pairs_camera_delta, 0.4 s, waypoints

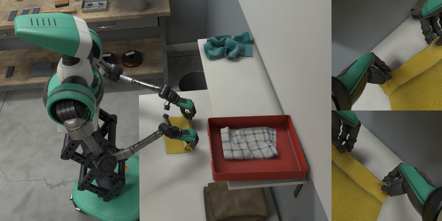R 137 167 1738, 21 60 78, 95 -31 -2, 5, tips 15 34 125, 22 54 127, 3 53 126, -12 47 122, -28 49 109. L 136 38 1853, 22 71 67, -97 7 23, 2, tips 16 -36 126, 21 -54 127, 4 -53 127, -13 -47 122, -28 -49 109. Base. Camera 2241, -6 -67 -74

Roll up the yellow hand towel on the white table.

R: position x=-20 y=+0 z=-2 rotation rx=-1.0 ry=+6.6 rz=-6.0 grip=-5 thumb thumb_x=+1 thumb_y=+20 thumb_z=-7 index index_x=-2 index_y=-13 index_z=-5 middle middle_x=+1 middle_y=-6 middle_z=-3 ring ring_x=+0 ring_y=-1 ring_z=+0 little little_x=+0 little_y=+0 little_z=+0 | L: position x=-21 y=-1 z=-1 rotation rx=+1.9 ry=+6.6 rz=-6.0 grip=-2 thumb thumb_x=+1 thumb_y=-21 thumb_z=-7 index index_x=-1 index_y=+12 index_z=-4 middle middle_x=+1 middle_y=+6 middle_z=-3 ring ring_x=+0 ring_y=+1 ring_z=+0 little little_x=+0 little_y=+0 little_z=+0 | base forward=+0 left=+0 turn_left=+0.0
